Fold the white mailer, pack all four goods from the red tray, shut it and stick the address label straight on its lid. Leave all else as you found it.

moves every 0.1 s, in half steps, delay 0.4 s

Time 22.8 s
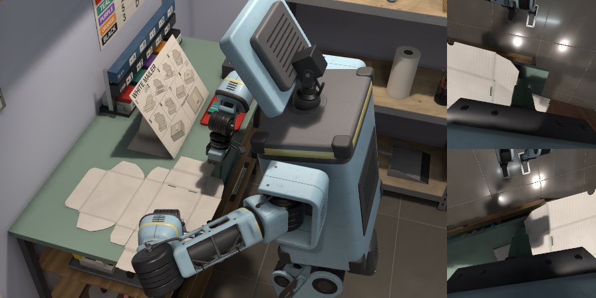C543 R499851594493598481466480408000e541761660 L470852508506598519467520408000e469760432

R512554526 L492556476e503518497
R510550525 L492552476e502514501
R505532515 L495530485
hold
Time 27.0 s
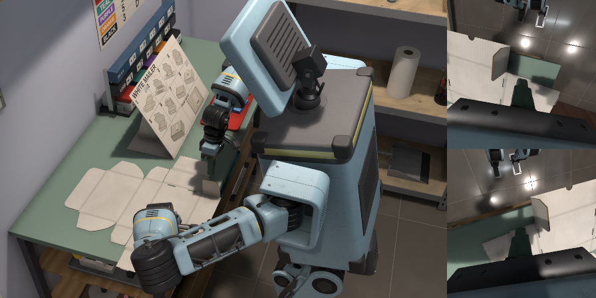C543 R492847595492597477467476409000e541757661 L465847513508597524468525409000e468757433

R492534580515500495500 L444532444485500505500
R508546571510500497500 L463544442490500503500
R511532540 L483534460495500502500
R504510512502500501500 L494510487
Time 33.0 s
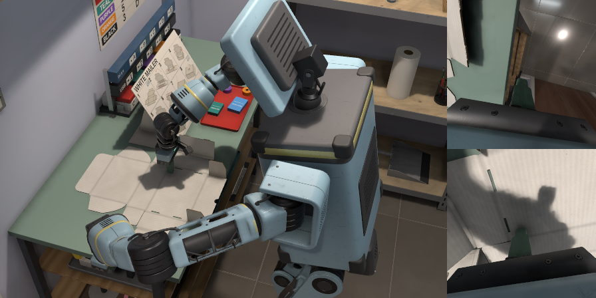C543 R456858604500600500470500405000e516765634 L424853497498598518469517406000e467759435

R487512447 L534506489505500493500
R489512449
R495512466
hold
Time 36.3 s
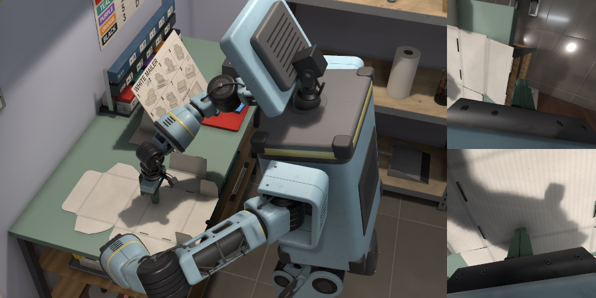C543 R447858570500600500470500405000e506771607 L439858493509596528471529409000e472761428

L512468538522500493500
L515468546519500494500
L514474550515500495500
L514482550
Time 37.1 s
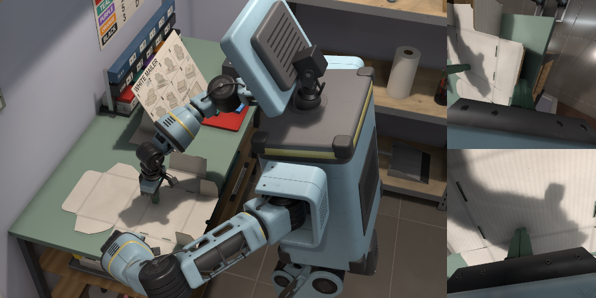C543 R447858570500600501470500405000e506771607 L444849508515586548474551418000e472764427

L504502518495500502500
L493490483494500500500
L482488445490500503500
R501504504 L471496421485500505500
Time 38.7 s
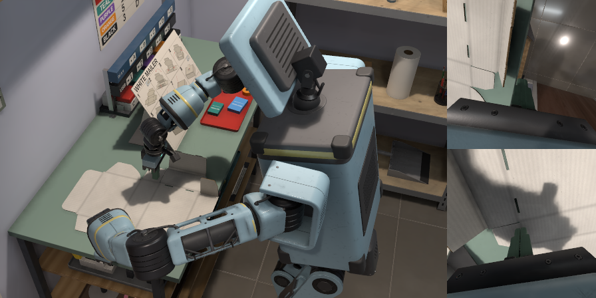C543 R445852596494600502470500405000e511765627 L423850505501599516469516406000e463757443

R519510554501500503500 L508512541488500509500
R517510548501500503500 L509512539490500509500
R510506531 L504508525494500506500
hold
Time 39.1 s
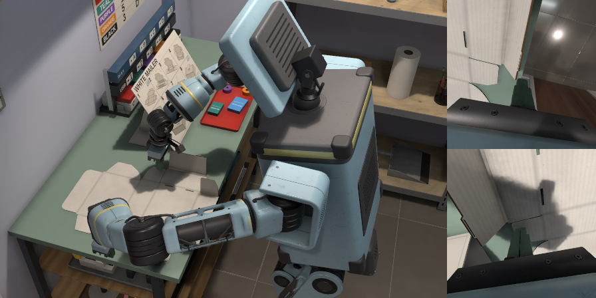C543 R448853609491600503470500405000e516764636 L420853512494599508469506405000e460758453

L501500498
hold
R500502500 L501504503
R496516499 L502516511501500498500
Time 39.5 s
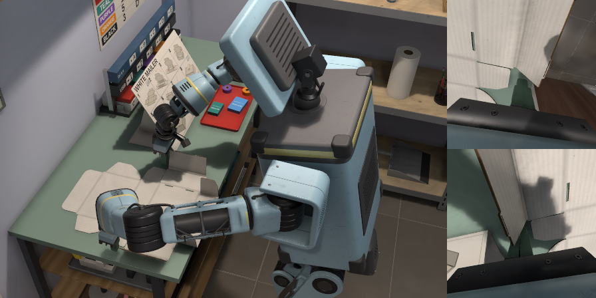C543 R451854616490599503470500405000e519764640 L421854517490599503469500405000e459758460

R491528497499500497500 L504528518499498496500e498516529
R491526495 L503526516
R494514494 L500516511
R498508493 L502508507
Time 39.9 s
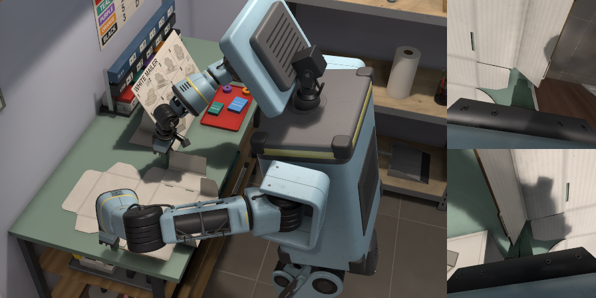C543 R450855616490599503470500405000e519764640 L421855517490599503470500405000e459758460

R496508488 L501504509
R495508485 L502502511
R494508481 L502500511
R494502481493498502500 L502494507505500498500
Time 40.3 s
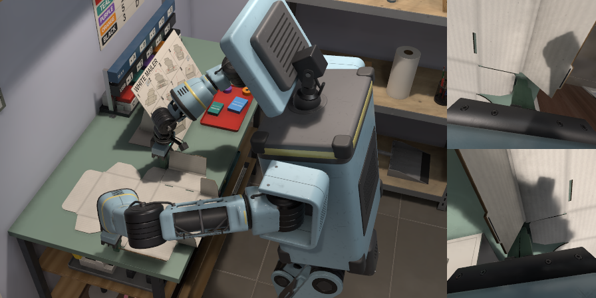C543 R449858615491600503470500405000e518767637 L422859521492600503470500404000e459761465

R497492486486500503500 L501486504512500496500
R496478488478500507500 L502474507521500495500
R497466486475500510500 L503464514525502494500
R494462481474500514500 L506460519529500496500
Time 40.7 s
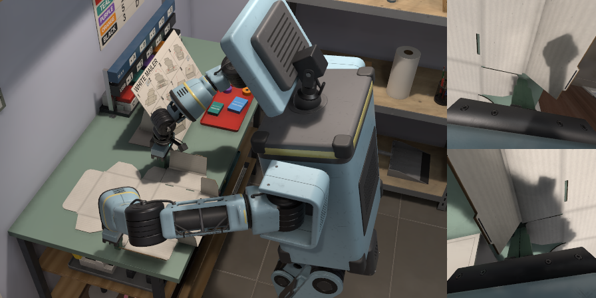C543 R449858613492600503470500405000e517768636 L423859522492600502470500404000e459761466

R493460478475500516500e526486535 L505460521528498499500
R494462487486502516500 L502464511521498506500
R499472504498504516500 L497472497512498513500
R505504517502504513500 L494504481504498512500
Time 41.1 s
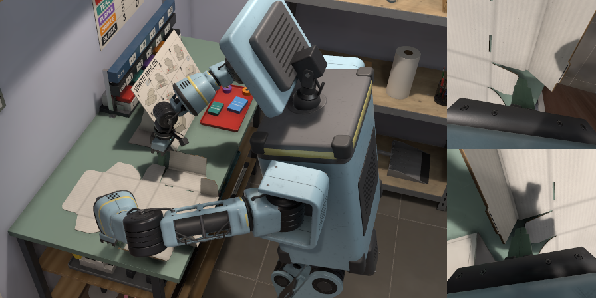C543 R448852611485598486470482406000e522766643 L423852524496598520471518406000e460760456

R509538522501502509500 L492538476504498508500
R509556527502502507500 L490556475502498505500
R506552525502502507500 L490552475502498507500
R505530517 L495532483
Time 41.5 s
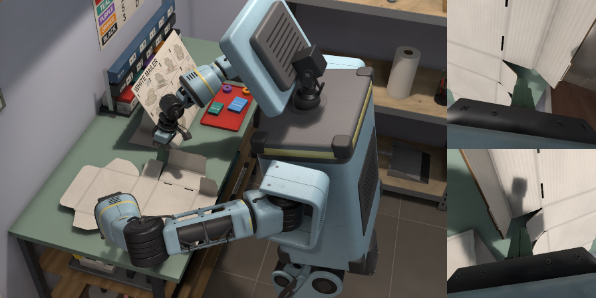C543 R447846611474595482471474408000e526763648 L423847524489595530471526408000e461758450

R502510505
hold
hold
hold
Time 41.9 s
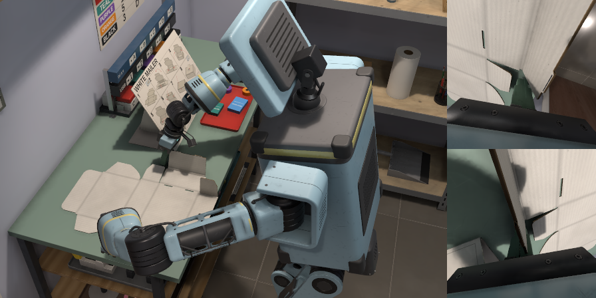C543 R449857616469594483471474408000e529769650 L421858519484594531471526408000e463763447

hold
hold
L502500501
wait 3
R495502490504500499500 L500502511497500501500e494492517
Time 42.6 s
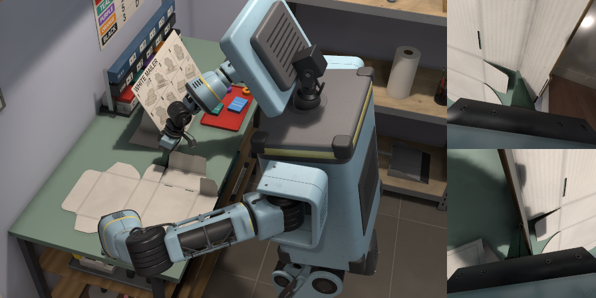C543 R449857616469594483471474408000e529769650 L421858519484594531471526408000e463763447

R490502480505500498500 L501502520495500502500
R490502475496500501500 L504500525504500499500
R492498476483500505500 L507498522515500493500
R494486476472500507500 L508486524526500488500
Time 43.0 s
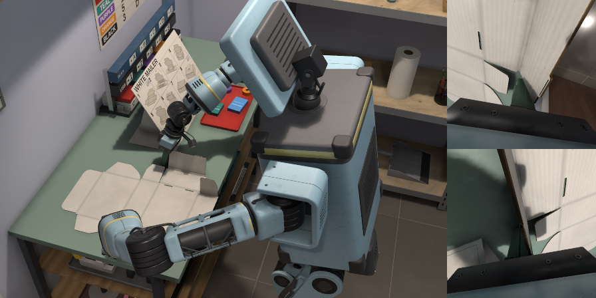C543 R449857616469594484471474408000e529769650 L421858519484594531471526408000e463763447

R490474469468498507500 L511474529531502486500
R488466457469496504500 L515466541528504487500
R483466447475494499500 L518468551520506486500
R481474453484494492500 L510474548510508484500
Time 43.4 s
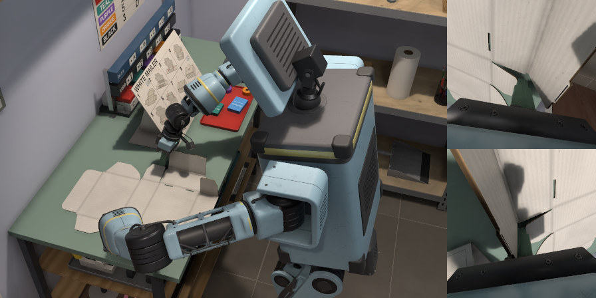C543 R447857612468592478471469410000e528770648 L422858523487592536472532409000e462764450

R478478454488490485500 L510480550502510482500
R482488455490488481500 L513488547497512480500
R486496457492488480500 L513494545495512479500
R488504457499492485500 L514502543492508487500
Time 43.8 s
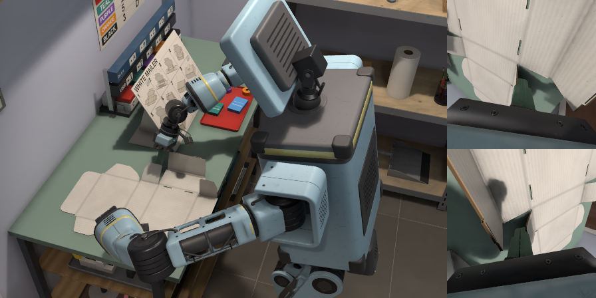C543 R445850604468586459474451417000e531773650 L425851532497586552474549417000e464767446

R488508457506498494500 L513508541491502497500
R490518462510500497500 L512516536490500503500
R491526467509500499500 L511524534492500504500
R492528474509500499500 L508528526492500504500
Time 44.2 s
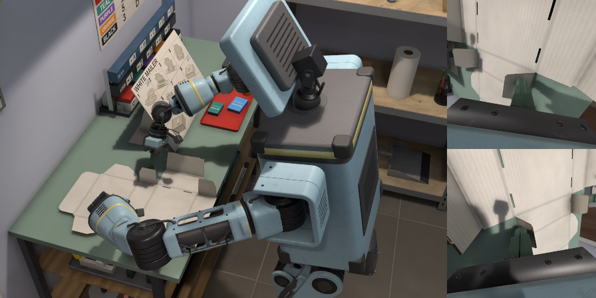C543 R441848594484586451474449418000e522775640 L427848542514586549474551418000e461770457

R493526483508500496500 L505526517492500504500e499500533
R495522490505500498500 L502522511495500502500e499500525
R498520493 L502520507
R501518496 L501518503
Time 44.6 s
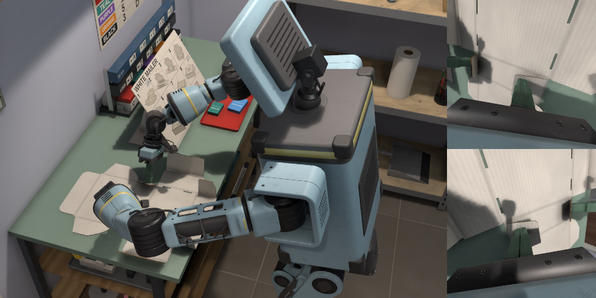C543 R439853585486590458473456414000e516777629 L430853550514590542473544415000e460771469

R501508498 L502506501
R501490498 L501470503
R499468497 L505432504
R497448497500504500500 L516410497498498506500
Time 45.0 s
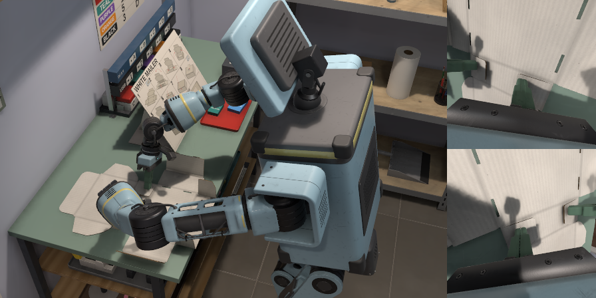C543 R438856584487591460473458413000e515778625 L431856552512591540473542414000e460771472

R499446497503508499500e498456518 L536420488494496511534
R504450499506518496500 L560448475491496514500
R505450498506528494500 L578474467488496515500
R515456499507532492500 L586488463488496515500
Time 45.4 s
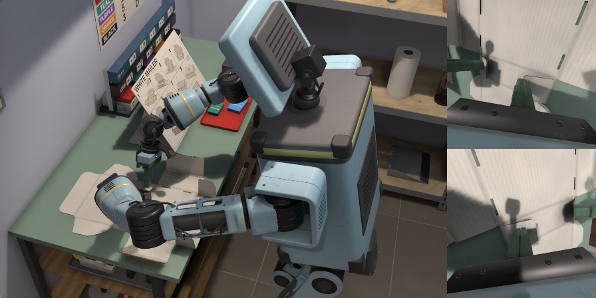C543 R438850583487591460472458414000e514774628 L432844552511591540472541413000e459763468

R525458501508532490540 L588490462489496517500e505448485
R533466501510532491540 L589492460489496517500
R540472502509532493540 L587492459488496517500
R544478501507532492540 L583500453488494517500
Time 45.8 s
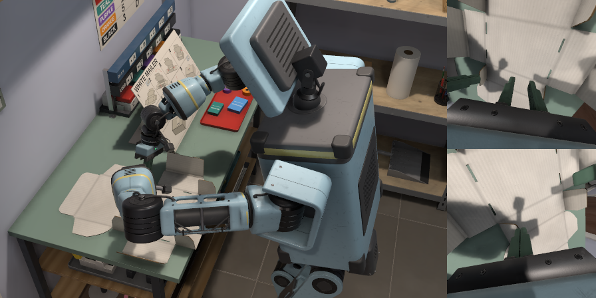C543 R440839583484593467455464419000e515763633 L448837545499595533471531409034e459749461

R544476503507532492536 L575506444489494519500
R544478503510532491500e506450506 L570514436489496517500e500538483
R542480502510530491500e504454501 L561516437490496516500e499546485
R525486501506518494500 L535510462492496510500e498530493
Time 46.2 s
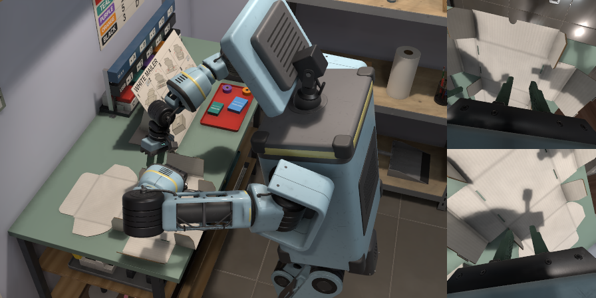C543 R448833583483596477434472430049e517753637 L467835536484596524471519406034e460743459

R508494503501506498500 L510502489e499508502
Le499498502
hold
hold
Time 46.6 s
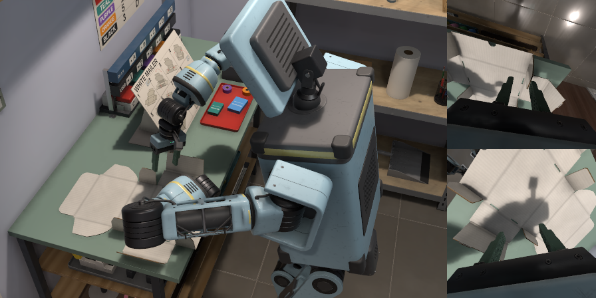C543 R456829584484598487420480443070e518744638 L479838524473595517472509404034e460751456

hold
R501500496
hold
R499500497 L500500500
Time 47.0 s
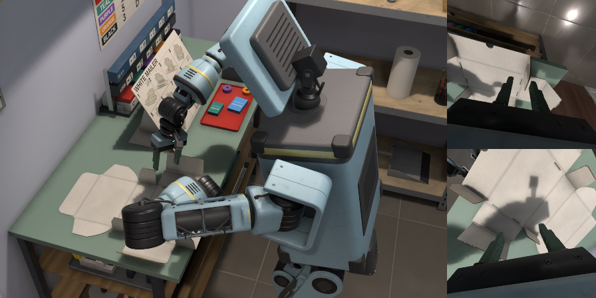C543 R456829584485598486420479444070e518744639 L479838524473595516472509404034e460750456

hold
hold
hold
L492518493503500510500
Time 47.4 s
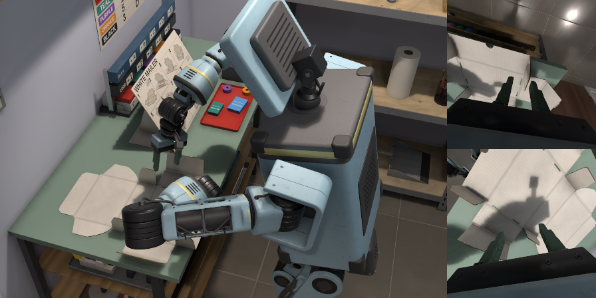C543 R456829584485598486420480444070e518744638 L479838524473595516472508404034e460750456

L486536486506500519500e505552487
L489548490507498522500e507574488
L492548497507498522500e506570500
L497530501e504540506
hold
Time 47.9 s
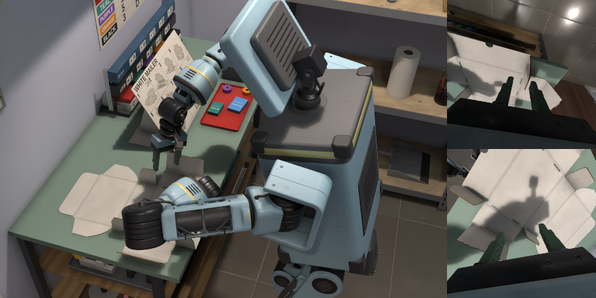C543 R456829584485598486420479444070e518744638 L478840523468593518472508404034e460755455

hold
L500500500500500500496
hold
L500500500500500500496
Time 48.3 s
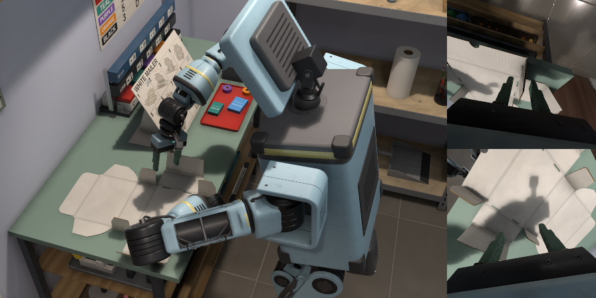C543 R456829584485598486420480444070e518744638 L477848522457588521472509404034e461765455

L500500500500500500496
L500500500500500500496
L500500500500500500496
L500500500500500500496
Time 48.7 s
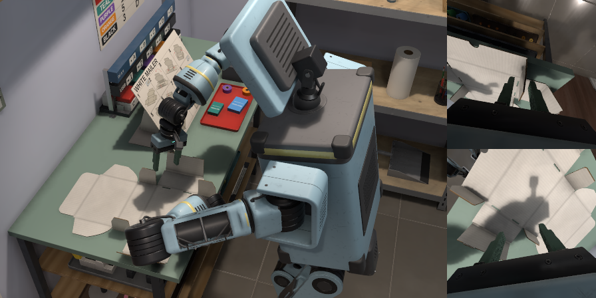C543 R456829584485598486420480444070e518744638 L476848522457588521472509404027e461765455

L500500500500500500496
L500500500500500500496
L500500500500500500496
L500500500500500500496
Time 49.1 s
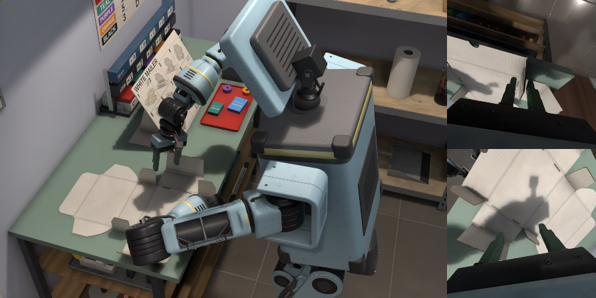C543 R456829584485598486420480444070e518744638 L476848522457588521472509404019e461765455

L500500500500500500496
L500500500500500500497
hold
L500500500500500500497
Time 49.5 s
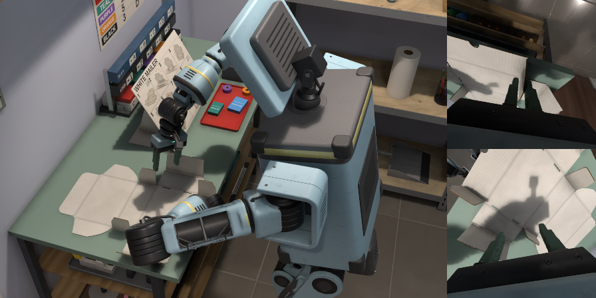C543 R456829584485598486420480444070e518744638 L477848522457588521472509404011e461765455

hold
R502500501500502500500 L500500500499500497500
R504500501499514502500 L494496500495500485500
R508500503501528503500 L489494502491500471500
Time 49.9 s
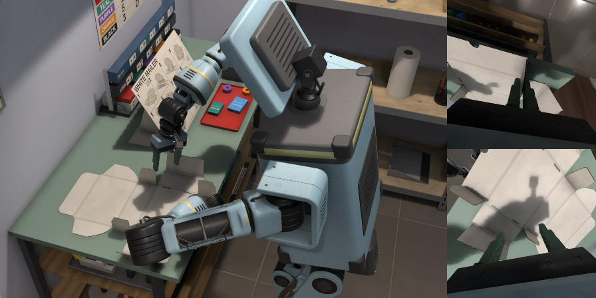C543 R456829584485598486420480444070e518744638 L476848522457588521472509404007e461765455

R512500502501534503500 L484494503490500464500
R510500502501534504500 L483494505490500462500
R509500503501534504500 L482496504490498462500
R509500503501534504500e501482496 L482498504488498464500
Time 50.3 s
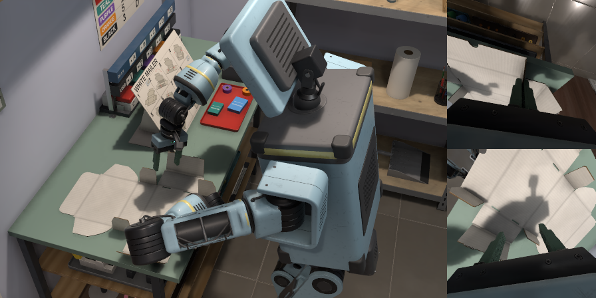C543 R457829584483598487416479450070e518743639 L476847522464591518472508404002e460760454

R509500503501534504500e499482496 L482498504488500464500
R509498503501532504500e499486496 L481500506488500462500
R510500502499534504500e499490496 L481502506488498462500
R508498501501534504500 L479506505488498462500
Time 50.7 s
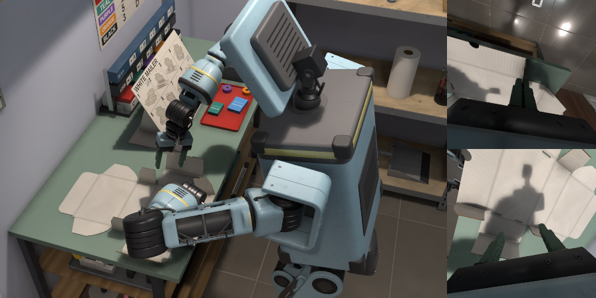C543 R459829585477597493407476473070e518739639 L472846523490599511475508404003e460752454

R509502503501534503500 L482508504488500462500
R509500503501534504500 L482512504488500464500
R509498503501534504500 L482516504487500466500
R508500503501530504500 L482518504487498466500
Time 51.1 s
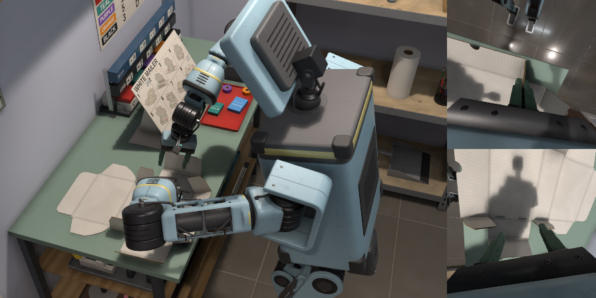C543 R461828585473596499404473495070e518737638 L469845525514599504476507403002e459751456

R504500501499518502500 L484522503489498466500
R500500500500506500500 L486526503490500469500
R499500502 L486532503493500485500
R499500502500500500500 L486538503495498502500
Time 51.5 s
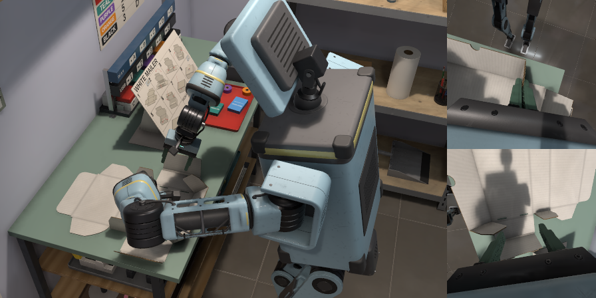C543 R464828586471595506407470519070e518736637 L465844526542591496478506403002e459757463

L487544502496498511500
L487546500496500511500
L487550500497500514500
L491548497497500514500
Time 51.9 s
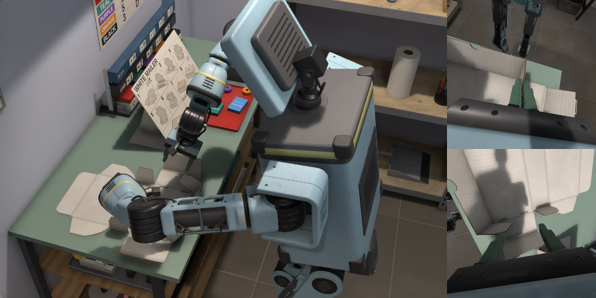C543 R464828586470595509409469527070e517737636 L460846527561579490479504402002e459766474

L495534496
R498498499
hold
hold
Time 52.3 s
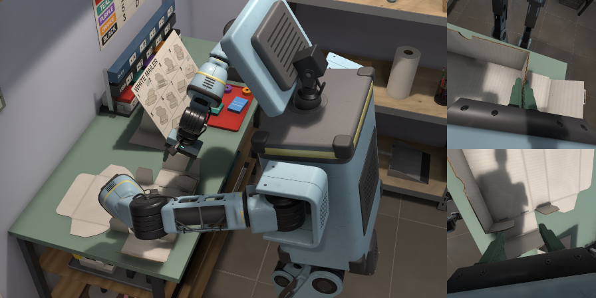C543 R465829586470595509409469527070e517737636 L457851529556582490480501402002e460768477

hold
hold
R499500502
hold
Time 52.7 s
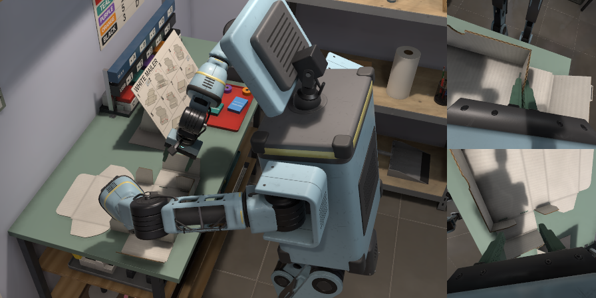C543 R464828586470595509409469527070e517737636 L455853529554583490480501402003e460769478

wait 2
R499526497500498500500
R498548495500494500500 L506514494
R499548496e487528489
R496534499 L506512494497500501532
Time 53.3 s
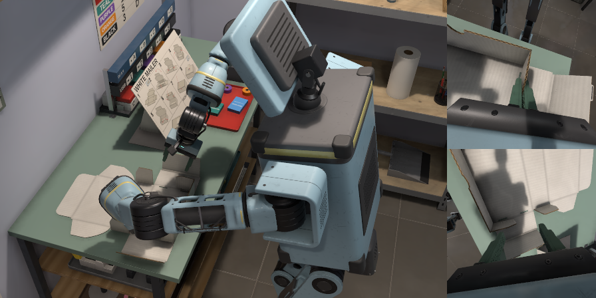C543 R464828586470595509409469527070e518737636 L455853529554584490480501402002e460769478

R496524501 L506508494
R493516502 L501498496499502504500
R496518501 L479472505502502511500
R497520501 L457454512505502517500e492454497
